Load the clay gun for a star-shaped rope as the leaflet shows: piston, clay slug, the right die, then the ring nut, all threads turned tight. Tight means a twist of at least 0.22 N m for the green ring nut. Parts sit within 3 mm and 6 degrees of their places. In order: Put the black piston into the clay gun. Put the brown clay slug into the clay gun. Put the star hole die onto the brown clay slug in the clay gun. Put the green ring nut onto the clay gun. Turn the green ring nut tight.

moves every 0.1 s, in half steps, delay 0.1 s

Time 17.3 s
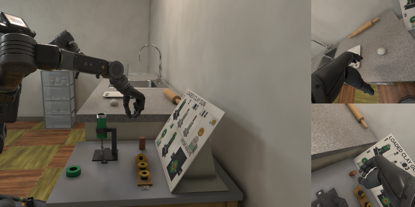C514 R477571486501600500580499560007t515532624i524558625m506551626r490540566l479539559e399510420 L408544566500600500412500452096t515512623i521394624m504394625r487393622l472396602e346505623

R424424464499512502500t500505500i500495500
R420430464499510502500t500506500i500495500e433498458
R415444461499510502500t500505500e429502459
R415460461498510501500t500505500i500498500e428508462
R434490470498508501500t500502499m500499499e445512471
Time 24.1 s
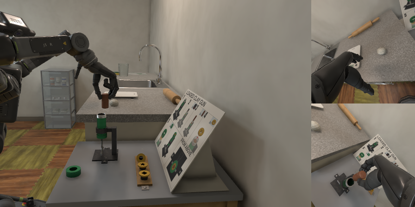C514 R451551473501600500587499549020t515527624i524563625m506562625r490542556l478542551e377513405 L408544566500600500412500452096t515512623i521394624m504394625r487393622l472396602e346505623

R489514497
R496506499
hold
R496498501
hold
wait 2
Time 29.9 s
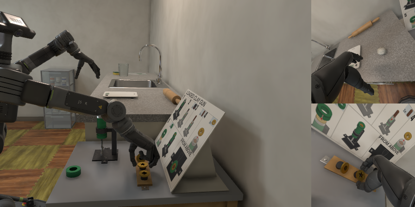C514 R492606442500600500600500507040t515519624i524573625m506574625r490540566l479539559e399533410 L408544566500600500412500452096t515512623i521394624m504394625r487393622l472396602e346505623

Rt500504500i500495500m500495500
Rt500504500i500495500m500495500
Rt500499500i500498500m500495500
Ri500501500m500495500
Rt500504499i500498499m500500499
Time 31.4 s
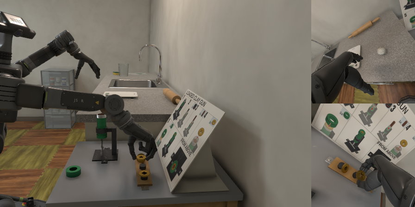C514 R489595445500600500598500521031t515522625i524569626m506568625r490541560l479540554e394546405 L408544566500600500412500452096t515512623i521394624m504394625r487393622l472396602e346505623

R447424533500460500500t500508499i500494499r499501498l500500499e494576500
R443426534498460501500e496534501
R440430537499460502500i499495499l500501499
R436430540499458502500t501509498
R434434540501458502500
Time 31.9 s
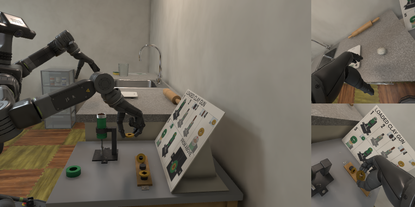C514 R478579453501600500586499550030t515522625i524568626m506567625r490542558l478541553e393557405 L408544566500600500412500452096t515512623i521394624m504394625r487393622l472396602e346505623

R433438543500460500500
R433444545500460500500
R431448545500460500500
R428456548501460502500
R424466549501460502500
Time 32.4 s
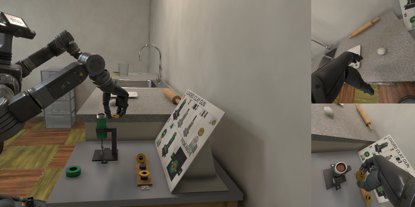C514 R462565463501600500564499577030t515522624i524568626m506567625r490542558l478541553e393555405 L408544566500600500412500452096t515512623i521394624m504394625r487393622l472396602e346505623

R433484543499466502500
R454508529501476502500
R474518517501486502500
R489514507
hold
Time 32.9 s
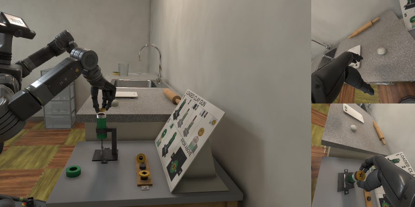C514 R448563472500600500542500591030t515522624i524568626m506567625r490542558l478541553e393557405 L408544566500600500412500452096t515512623i521394624m504394625r487393622l472396602e346505623

hold
hold
hold
R499504502
R499508502500498500500
R497510503t502508499l500500499
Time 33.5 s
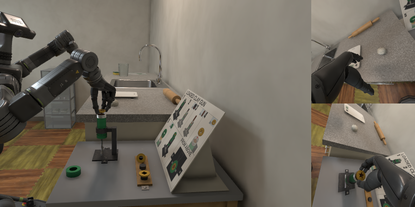C514 R448565472500600500542500591030t515522624i524568626m506567625r490542558l478541553e393558405 L408544566500600500412500452096t515512623i521394624m504394625r487393622l472396602e346505623

R496508501
R497504503
R499500502
R500500500
R499500498
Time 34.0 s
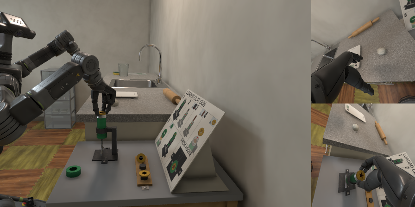C514 R448566472500600500541500591030t516522625i524568626m506567625r490542558l478541552e393559406 L408544566500600500412500452096t515512623i521394624m504394625r487393622l472396602e346505623

R498500499
R496498499
R496500501
R496502501
hold
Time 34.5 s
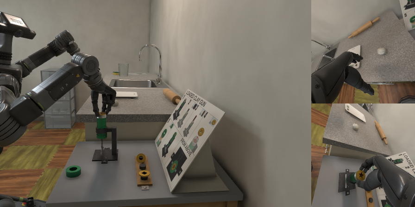C514 R449567472500600500541500591030t516522625i524568626m506567625r490542558l478541552e393560406 L408544566500600500412500452096t515512623i521394624m504394625r487393622l472396602e346505623

hold
Rt500506499i499496499m500498499
R496498501t500502500i500499500m500499500
Rt500499500i500501500m500501500
Rt500499500i500501500m500501500
Rt500498500i500502500m500502500
R498496501t500497500i500503500m500502500
R495478497t500495500i500507500m500507500r500500501l500499501
R493460489t500490500i500511500m500512500r500500502l501498503
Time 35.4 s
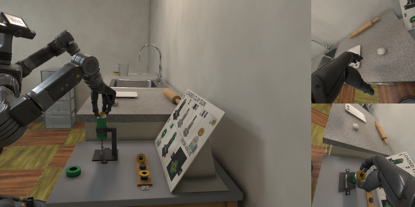C514 R448566472500600500541500591038t515518625i524572626m506571625r490542558l478541552e393559406 L408544566500600500412500452096t515512623i521394624m504394625r487393622l472396602e346505623

R480448464t500487500i500515500m500516500r501497504l500499502
R468452436499502498500t500488500i500513500m500514500r501497504l501498503
R461476415r500498504l501499505e490564509
R457508408500502500500r500500502e474570505
R457538410499502502500r500500502e456570497
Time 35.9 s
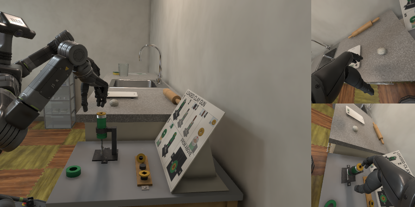C514 R441559456501600501542499591069t515504625i524589626m506589625r490539564l479539558e391569407 L408543566500600500412500452096t515512623i521394624m504394625r487393622l472396602e346505623

R459558418r500500502e440564491
R466574428e426558487
R471586439498502501500r500501501l500500501e413548484
R476596450r500501501e407538484
R479598462e404522482
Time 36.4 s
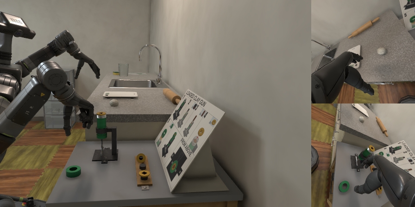C514 R434579439500600501544499590070t515504625i524589626m506589625r490540566l479539560e372583404 L408544566500600500412500452096t515512623i521394624m504394625r487393622l472396602e346505623

R484600473498502501500e409512485
R489596482e426514495
R494580491e454518504
R497558497e473520507
R500532500e487512506
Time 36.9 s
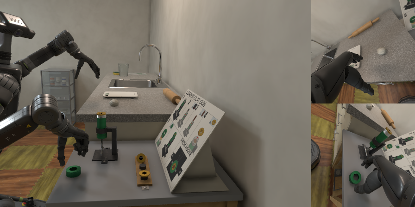C514 R431600434500600500544500590070t515504625i524589626m506589625r490540566l479539560e357587403 L408544566500600500412500452096t515512623i521394624m504394625r487393622l472396602e346505623

R500514500
hold
hold
hold
R499510502t500501500i500499500m500497500
R499522502t500503500i500497500m500495500
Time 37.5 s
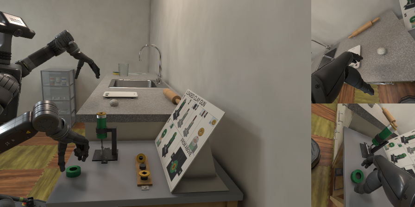C514 R432603434500600500544500590070t515504625i524589626m506589625r490540566l479539560e355588404 L408544566500600500412500452096t515512623i521394624m504394625r487393622l472396602e346505623

R499528502
R499528502t500503500i500497500m500495500
R499520502t500503500i500497500m500495500
R499514502t500503500i500497500m500495500
Rt500503500i500497500m500495500
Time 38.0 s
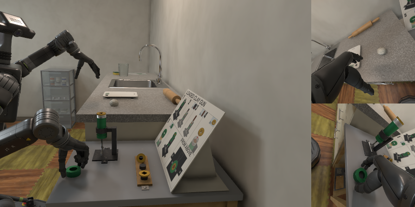C514 R431609434500600500544500590060t516508625i524585626m506581625r490540566l479539560e353590405 L408544566500600500412500452096t515512623i521394624m504394625r487393622l472396602e346505623

R498500501t499503500i500496500m501495500
Rt499503500m501495500
Rt500504500i500496500m500495500
Ri500495500m500495500
Rt500504500i500494500m500495500
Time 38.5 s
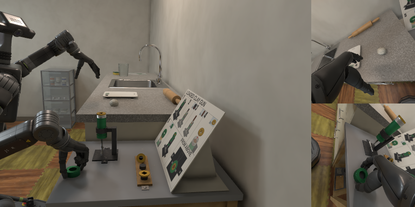C514 R431610434500600500544500590050t515512625i524579626m506574626r490540566l479539560e353590405 L408543566500600500412500452096t515512623i521394624m504394625r487393622l472396602e346505623

Rt500504500i500494500m500499500
R499494502t500500499i500493500
R499476502500494500500i500493499
R501452504500486500500t500504499i500497499m500497499
R502424508500474500500t501513499i499496499m500494498r500500498l500501498
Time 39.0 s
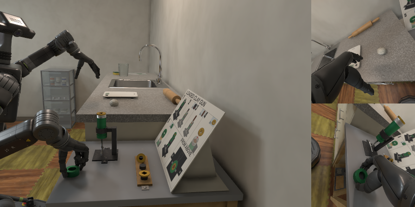C514 R431607434500600500542500591046t515511624i524571626m506573626r490540566l479539560e355588404 L408544566500600500412500452096t515512623i521394624m504394625r487393622l472396602e346505623

R504402514500466500500t501521498i499494499m500492498r500500497l501500497
R508392521500460500500t501520497i499492498m500492497
R512394528500460500500t501519497i499490498m500491497r500500497l501500497
R516398537500460500500m499490497r500500497
R519402547500460500500l500500497
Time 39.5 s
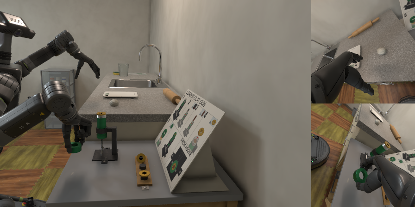C514 R433586438501600500516500599042t515515624i524572625m507572625r490540563l479539557e369577401 L408543566500600500412500452096t515512623i521394624m504394625r487393622l472396602e346505623

R521406556498458501500r500500497l500500498
R526414566500458500500
R530424575500460500500r500501497l500501498
R533436582500460500500
R537454590500460500500
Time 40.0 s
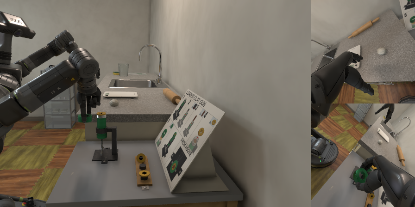C514 R441562455500600500476500597042t515515624i524572626m506571625r491540558l479540553e392547404 L408544566500600500412500452096t515512623i521394624m504394625r487393622l472396602e346505623

R537474590500462500500r499501499l500501499e561406548
R529498571502472499500e547440543
R519514547502482499500
R507514519r500501499l500501499
R500506506
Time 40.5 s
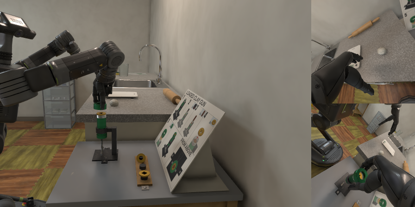C514 R448560472500600500453500588042t515515624i524572626m506571625r490541557l478541552e402532413 L408544566500600500412500452096t515512623i521394624m504394625r487393622l472396602e346505623

R496502501
hold
hold
hold
hold
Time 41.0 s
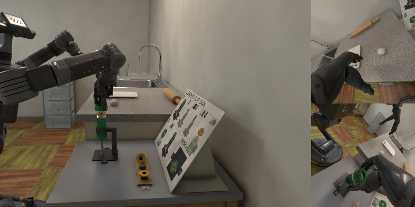C514 R448561472500600500453500588042t515515624i524572626m506571625r490542556l478542551e402532412 L408544566500600500412500452096t515512623i521394624m504394625r487393622l472396602e346505623

hold
hold
R498502501507498504500
R499508498517498508500
R503514495522500511500
R502514493522502511500
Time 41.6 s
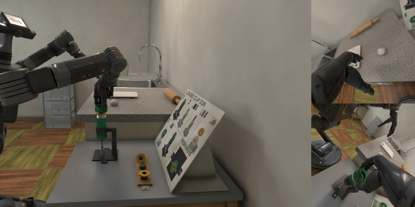C514 R449562472495599509452490587042t515515624i524572626m506571625r490542556l478542551e402534412 L408544566500600500412500452096t515512623i521394624m504394625r487393622l472396602e346505623

R501512496514500507500
R498508501505500503500
R493502506
R492500510498500499500
R492502510488500495500
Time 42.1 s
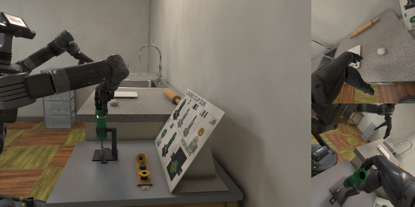C514 R449565472492598515453483587042t515515624i524572626m506571625r490542556l478542551e401536411 L408544566500600500412500452096t515512623i521394624m504394625r487393622l472396602e346505623

R494500508478500489500
R493500506478500487500
R495502503483500490500
R498500501490500494500
hold
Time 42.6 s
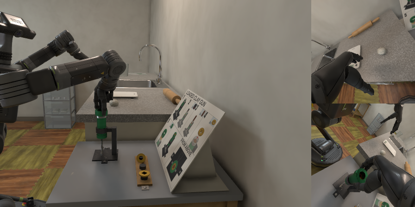C514 R448566473500600500452500588042t515514624i524572625m506571625r490542556l478542551e402534412 L408544566500600500412500452096t515512623i521394624m504394625r487393622l472396602e346505623

hold
hold
R496500501500504500500
R496502501500510500500
R498502501500520500500
R498502501499536498500
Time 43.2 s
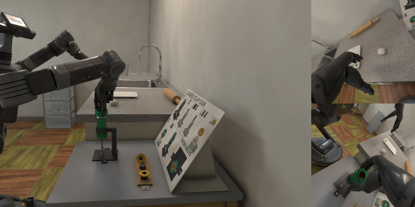C514 R448566473500600500457500590042t515515624i524572626m506571625r490542556l478542551e400535411 L408544566500600500412500452096t515512623i521394624m504394625r487393622l472396602e346505623

R498500501499564498500
R500500500500590500500
R500500500500604500500
R500500500500608500500
R498500501500608500500e468546482
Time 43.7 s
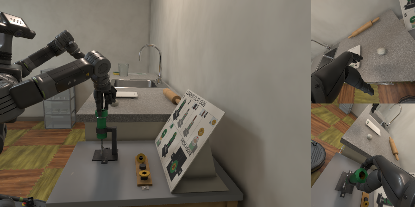C514 R449567473500600500522500598042t515514624i524572626m506571625r490542556l478542551e391549403 L408544566500600500412500452096t515512623i521394624m504394625r487393622l472396602e346505623

R498500501500606500500
R498500501499606498500
R498500501499606498500
R498500501500606500500
R498500501500606500500
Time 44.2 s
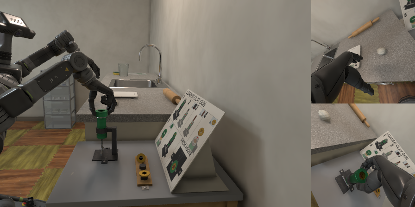C514 R449567472500600500591499541042t514514624i524571626m506571625r490542556l478542551e389551402 L408544566500600500412500452096t515512623i521394624m504394625r487393622l472396602e346505623

R498500501498608501500
R496498501498608501500
R497498503498608501500
R497500503500608500500e558412563
R497500503501606502500t505519498i498490498m501491498r500501499e550410569
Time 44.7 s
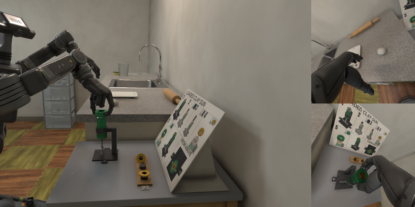C514 R449567472501600501588500452042t512515624i524571626m505571625r490542556l478542551e402531413 L408544566500600500412500452096t515512623i521394624m504394625r487393622l472396602e346505623

R497498503499598502500e536402571
R497498503498566501500
hold
Rt507518497m500489497
hold
